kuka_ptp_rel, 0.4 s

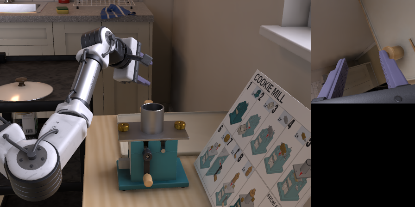R joints 49 66 -71 128 55 -66 -79, 744 201 216, 60 61 -52, -17 -54 -82, 50. Torso joints 580. Base. Camera 593 -932 554, 15 92 -35, 99 -15 2

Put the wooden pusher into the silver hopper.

PTP_REL {A1 -6.64, A2 6.39, A3 -4.42, A4 -2.31, A5 -5.67, A6 -2.28, A7 -5.77}
